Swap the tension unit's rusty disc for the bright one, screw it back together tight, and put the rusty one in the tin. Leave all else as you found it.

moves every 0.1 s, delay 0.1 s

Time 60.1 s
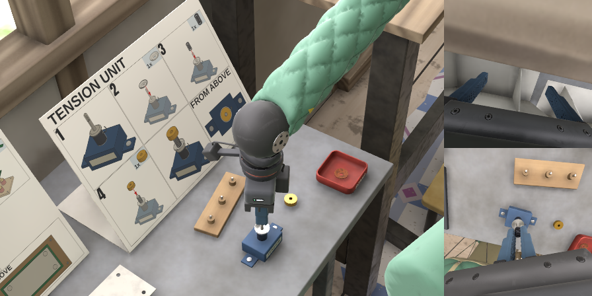C546 R508755449500600500513500599011e601662524 L378729454500600500559500581110e405691331

R500508499
R501504499
hold
hold
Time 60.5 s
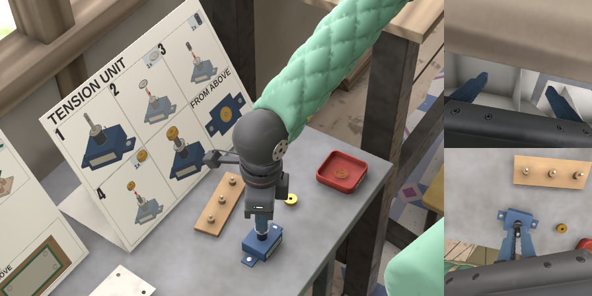C546 R508760449500600500513500599011e599663525 L378729454500600500559500581110e405691331

hold
R500499498500500500519
Re494506503
hold
hold
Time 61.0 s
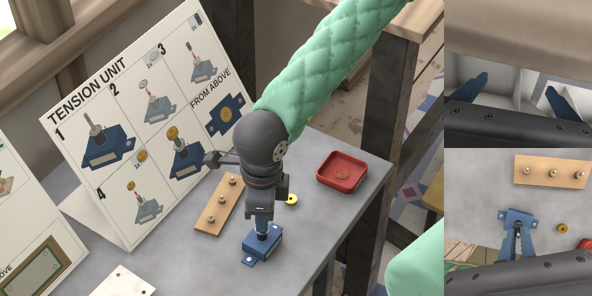C546 R508760448500600500513500599014e599663525 L378729454500600500559500581110e405691331

hold
hold
R500495499
R500488499
R502481503500499500500
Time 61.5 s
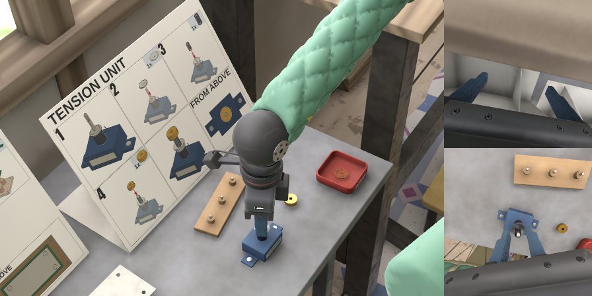C546 R508759449500600500513500599030e599663525 L378729454500600500559500581110e405691331

R506475508
R513478520500499500514
R520488534500498500500e543525512
R525500543500497500500e548536515
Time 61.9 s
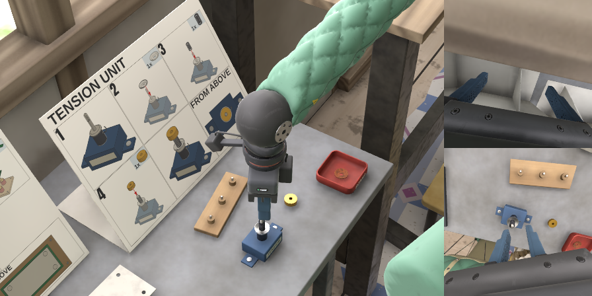C546 R511751453500600500512500599035e609663525 L378729454500600500559500581110e405691331

R525507544e546538513
R521516535501498500500e534534510
R513527522e517529509
R506530510501499499500
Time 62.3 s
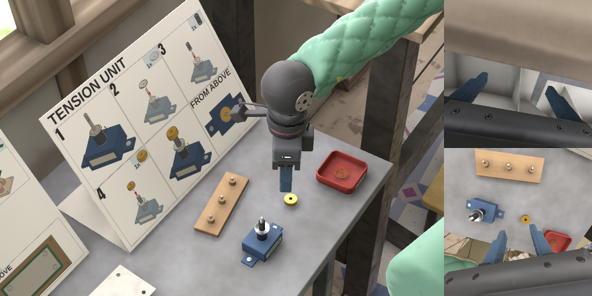C546 R521754470499600499508501600044e630679530 L378729454500600500559500581110e405691331

R502524503
R501514499
R501505498
hold
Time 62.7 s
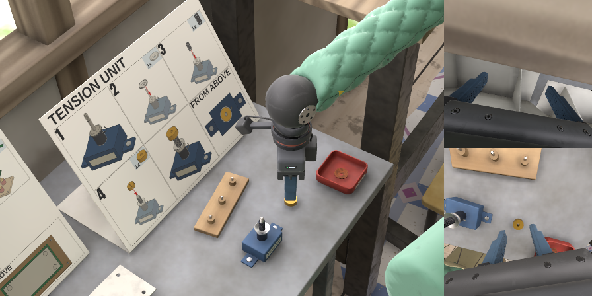C546 R522764473500600500507500600044e631684532 L378729454500600500559500581110e405691331

hold
hold
hold
hold
R499499499
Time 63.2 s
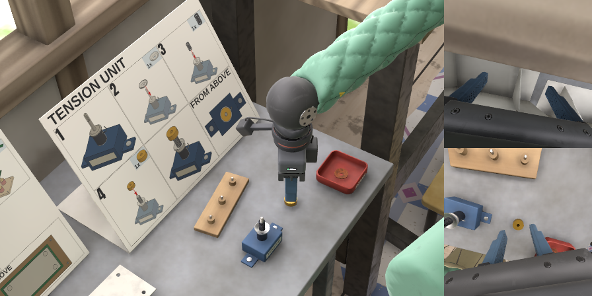C546 R522765473500600500507500600044e631684532 L378729454500600500559500581110e405691331

hold
hold
hold
R501504498500500500496
R501511498
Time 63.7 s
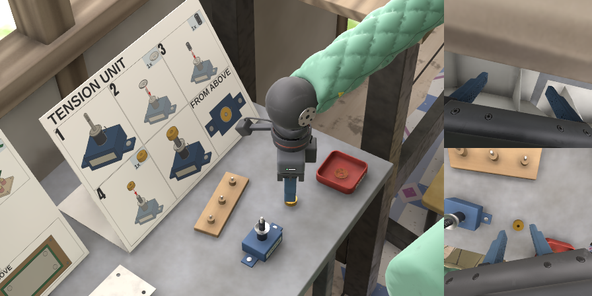C546 R522765473500600500507500600044e630684532 L378729454500600500559500581110e405691331

R501516499
R501518499
R501516499
R500511499
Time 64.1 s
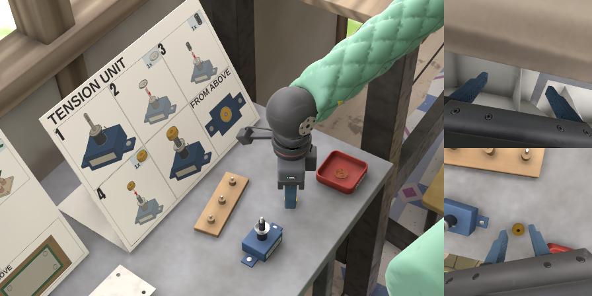C546 R522771473500600500507500600040e629685533 L378729454500600500559500581110e405691331

R500505498
hold
hold
hold
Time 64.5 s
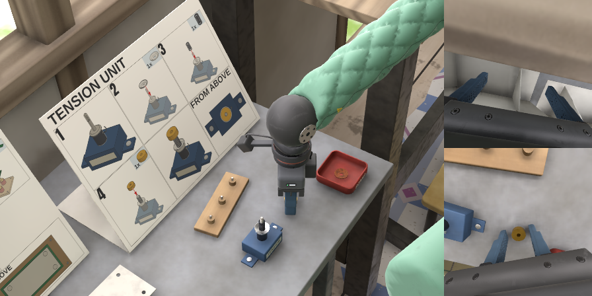C546 R522775473500600500507500600040e628686533 L378729454500600500559500581110e405691331

R500498499500500500472
hold
hold
hold
hold
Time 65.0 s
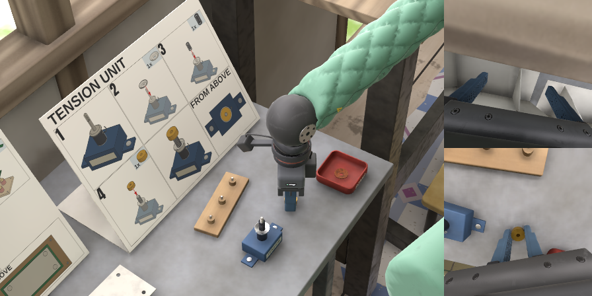C546 R522775473500600500507500600024e628686533 L378729454500600500559500581110e405691331

hold
R501496499
R500490499e499501501
R500479499e501498499
R500468499e504492497
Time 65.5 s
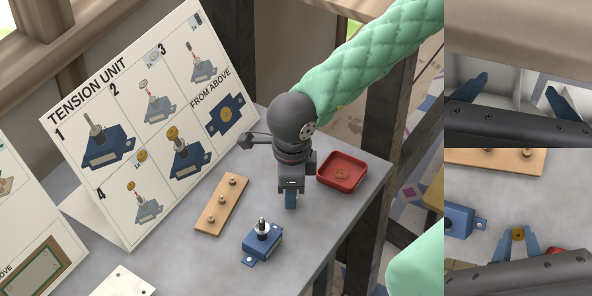C546 R522772473500600500507500600024e628686533 L378729454500600500559500581110e405691331

R501461499e505489495
R500458498e504487495
R500457498e503487495
R499457497e500486494
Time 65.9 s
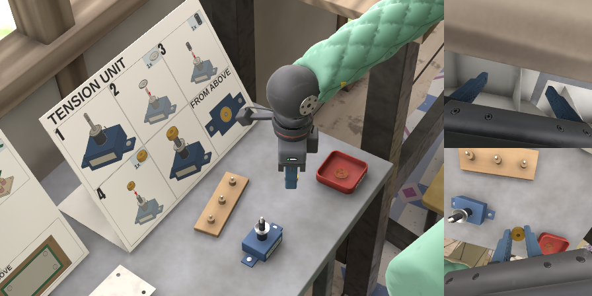C546 R522756473500600500507500600024e632682531 L378729454500600500559500581110e405691331

R494464488
R485477472
R478487461
R475493456e446468491
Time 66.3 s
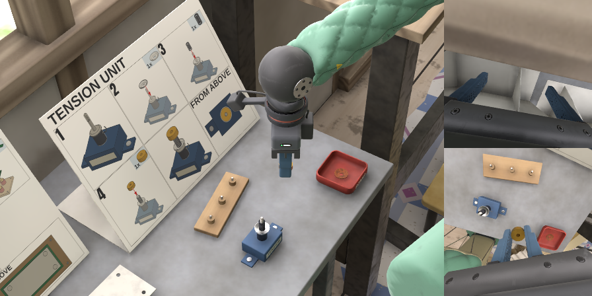C546 R518744466500600500507500600024e629673528 L378729454500600500559500581110e405691331

R478496459e450475491
R482498465e456480491
R488502477e468489494
R495506488e480499499
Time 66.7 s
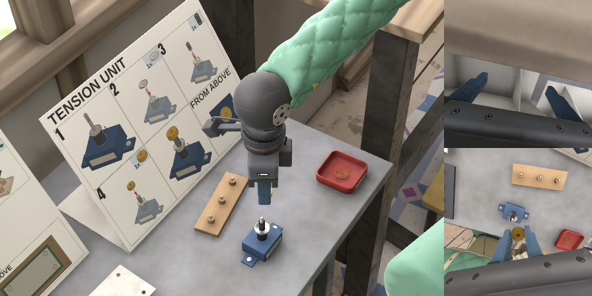C546 R509743450501600500507500600024e609660523 L378729454500600500559500581110e405691331

R499507495
hold
hold
hold
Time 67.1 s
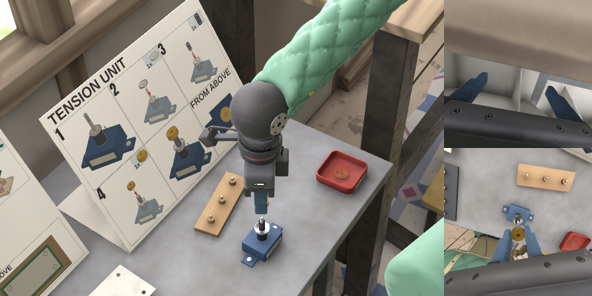C546 R508745449500600500507500600024e605659523 L378729454500600500559500581110e405691331

R500505499
R500511499
R500515499
R501516499
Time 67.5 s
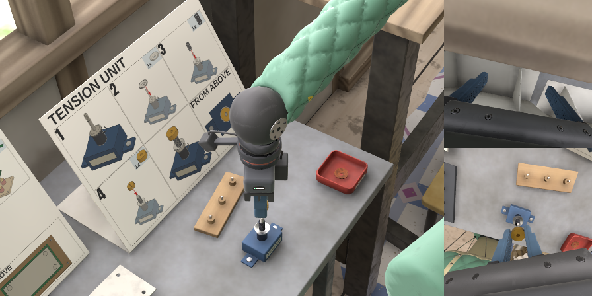C546 R508749449500600500507500600024e604660523 L378729454500600500559500581110e405691331

R501513499
R501509499
R500506499
R500504499
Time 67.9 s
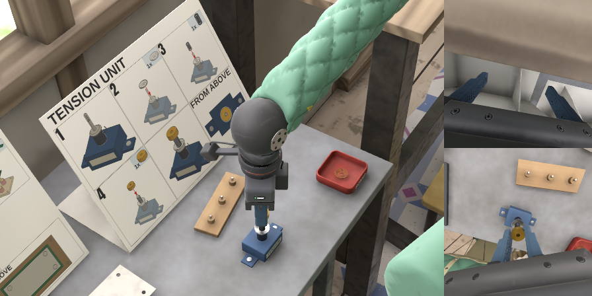C546 R508754449500600500507500600024e602661524 L378729454500600500559500581110e405691331

R500503498
R500503498
hold
hold
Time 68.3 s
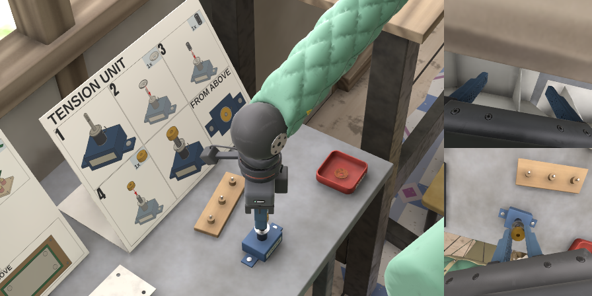C546 R508756449500600500507500600024e601661524 L378729454500600500559500581110e405691331

R501500499500516500500e495501500
R501500499500533500500
R501500499500546500500
R501500499500552500500e496484490
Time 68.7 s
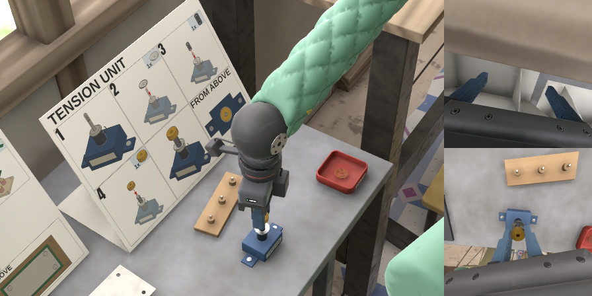C546 R508756449500600500537500593024e601660523 L378729454500600500559500581110e405691331

R501500499500555500500
R501500498500556500500
R500500498500555500500e494480485
R500500498500556500500
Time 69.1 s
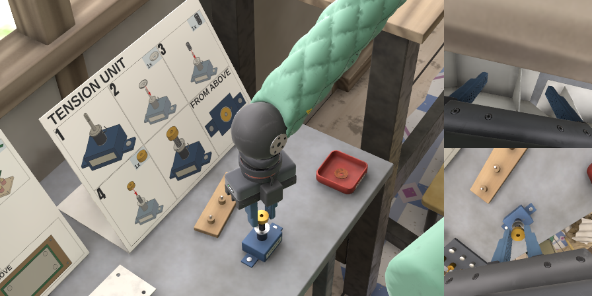C546 R508756449500600500592500539024e601650517 L378729454500600500559500581110e405691331

R500500498500557500500
R500500498500556500500
R500500498500556500500e492476478
R500500498500556500500
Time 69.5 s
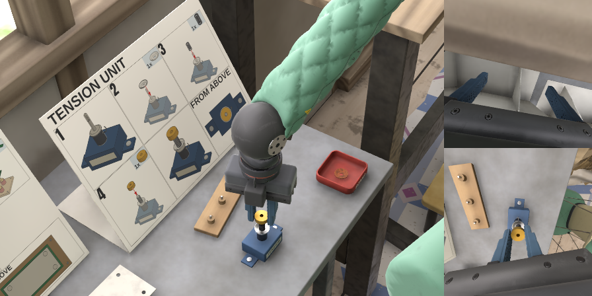C546 R508756449500600500592500460024e601640509 L378729454500600500559500581110e405691331

R500500498500556500500
R500500499501555500500e489481480
R500499499501557500500e491493492
R500499499500556500500e492501500
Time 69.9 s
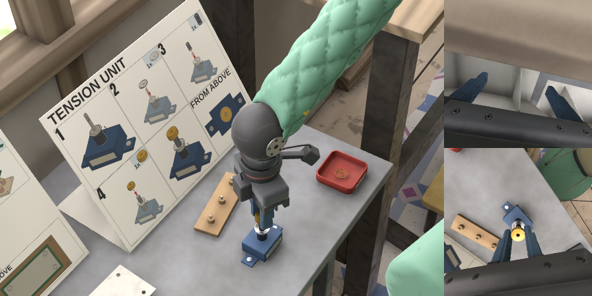C546 R508756449500600500534500406024e600629498 L378729454500600500559500581110e405691331

R500499499500556500500e493502502
R500499499500556500500e492503502
R500499499500555500500e493504503
R500499499500556500500e493503503
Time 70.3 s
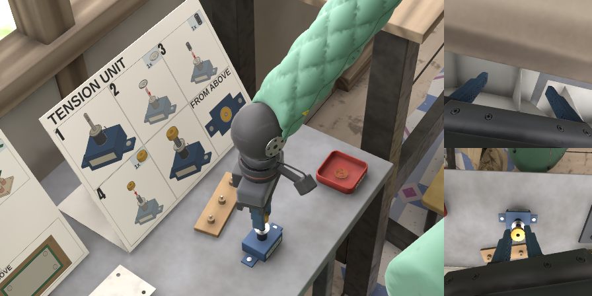C546 R508756449500600500454500411024e599628497 L378729454500600500559500581110e405691331

R500499499500555500500e493503503
R500499499501556500500e492503503
R500499499501555500500e493504503
R500499499500555500500e493506505
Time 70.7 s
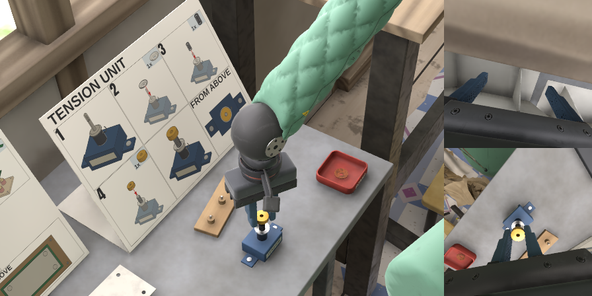C546 R508756449500600500404500471024e599628497 L378729454500600500559500581110e405691331

R500499499500550500500e494516517
R500499499500540500500e495526528
R500499499500523500500e495523523
hold
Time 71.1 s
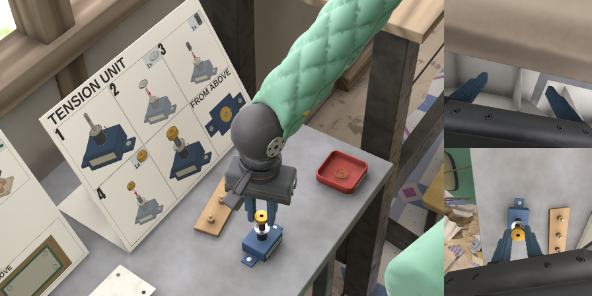C546 R508756449501600500407500536024e600633502 L378729454500600500559500581110e405691331

hold
hold
R500499499500500500510
R500499499500500500507
hold
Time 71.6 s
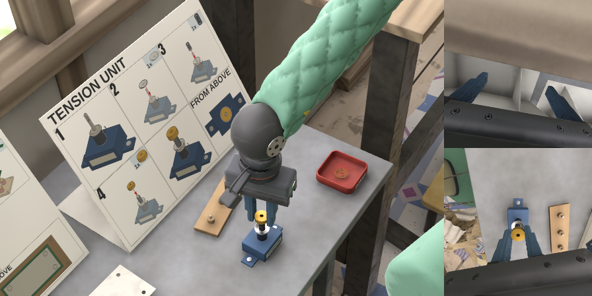C546 R508756449501600500408500539024e600635505 L378729454500600500559500581110e405691331

hold
R501499499500497500500e495508508
R501499499500484500500e496528525
R501499499500469500500e496535531
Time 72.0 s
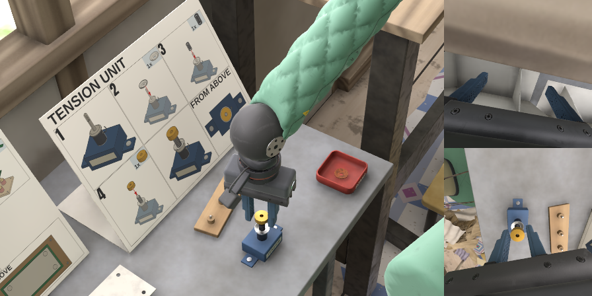C546 R508756449501600500407500538031e600636505 L378729454500600500559500581110e405691331

R501499500500457500500
R501498500500449501500e496528521
R501499498500447500500
R500499499500446500500e494528519
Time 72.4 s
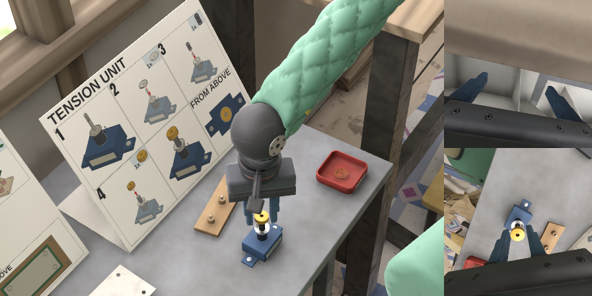C546 R508756449500600500402500480031e601648516 L378729454500600500559500581110e405691331

R500499499500446500500
R501499499500446500500e495526516
R500499499500448500500
R500499499500449500500
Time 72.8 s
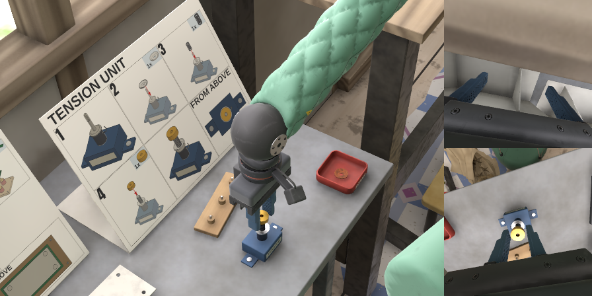C546 R508756449500600500445500416031e601658522 L378729454500600500559500581110e405691331

R500498499500448500500
R501498498500447500500
R501498498500445500500
R501499499500445500500e495520511
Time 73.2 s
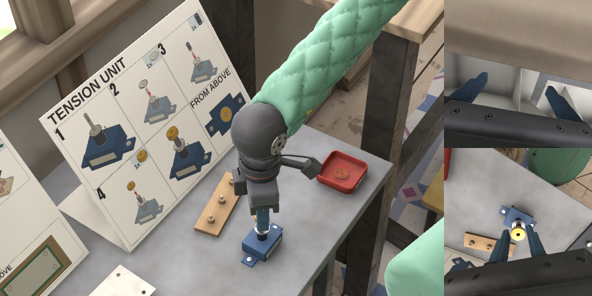C546 R508756449500600500518500402031e600663525 L378729454500600500559500581110e405691331

R500499499500446500500
R500500499500446500500e493521510
R500499499500446500500
R501498499500446500500e495520509
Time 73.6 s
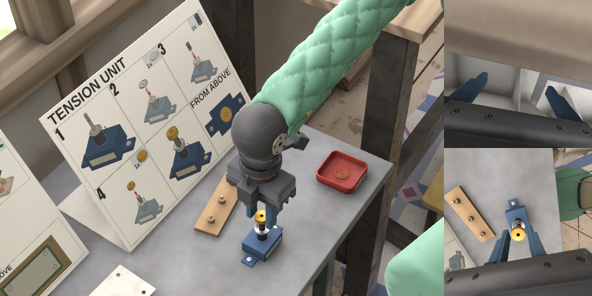C546 R508756449500600500583500445031e600670529 L378729454500600500559500581110e405691331

R501498499500445500500
R500499499500445500500e494518507
R500499499500446500500e494519507
R500499498500446500500
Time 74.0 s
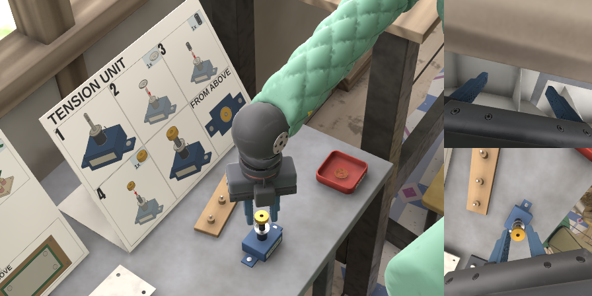C546 R508756449500600500598500522031e599677532 L378729454500600500559500581110e405691331

R500498498500446500500e494514505
R501498498500447500500
R501499499500448500500e496503500
R500499499501448500500e497492497
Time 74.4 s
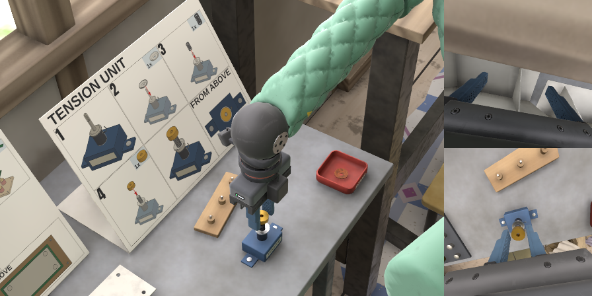C546 R508756449500600500554500584031e598682534 L378729454500600500559500581110e405691331

R500498499501452500500e498481492
R500498498500456500500e500472488
R500498498500470500500e499479491
R500498499500487500500
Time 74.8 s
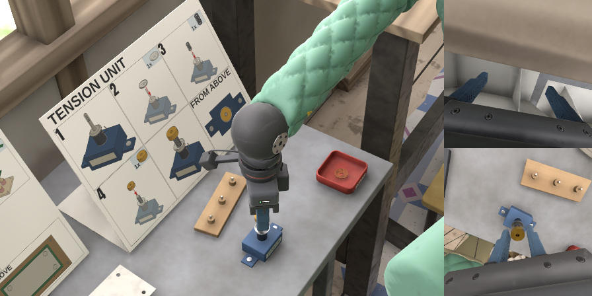C546 R508756449500600500486500599031e599674531 L378729454500600500559500581110e405691331

hold
R501499500
R501499499501500500481
hold
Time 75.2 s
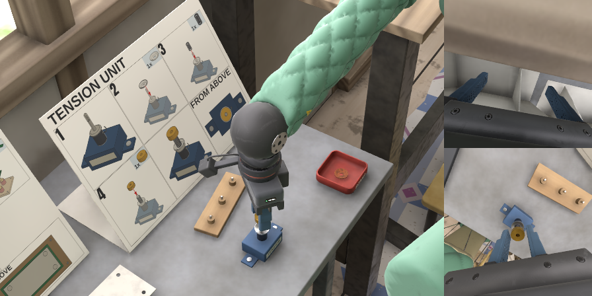C546 R508756449500600500475501597031e600672530 L378729454500600500559500581110e405691331

hold
hold
hold
R500499499500510500500
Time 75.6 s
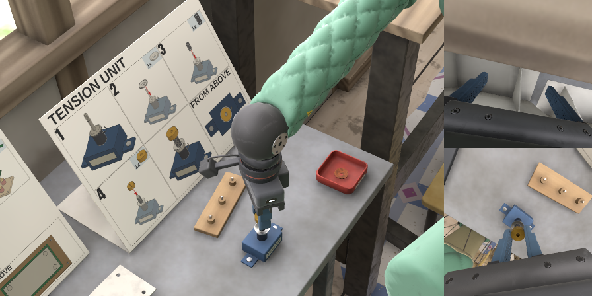C546 R508756449500600500475500597024e599672530 L378729454500600500559500581110e405691331

R500499499500526500500
R500499499500541500500e498491495
R500499499500550500500
R500499499500554500500e497486493
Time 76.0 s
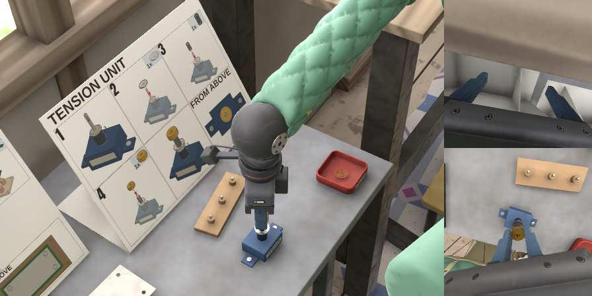C546 R508756449500600500518500598024e600668528 L378729454500600500559500581110e405691331

R500499499500554500500
R500499499501555500500e497484492
R500499499501557500500
R500499499500556500500e497483489
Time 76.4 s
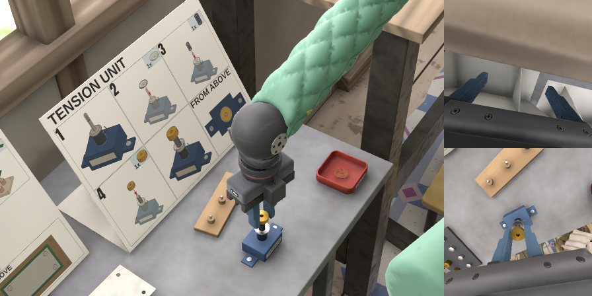C546 R508756449500600500584500555024e600661524 L378729454500600500559500581110e405691331

R500499499500555500500
R500499499501555500500e495481487
R500499499501556500500
R500499499500555500500
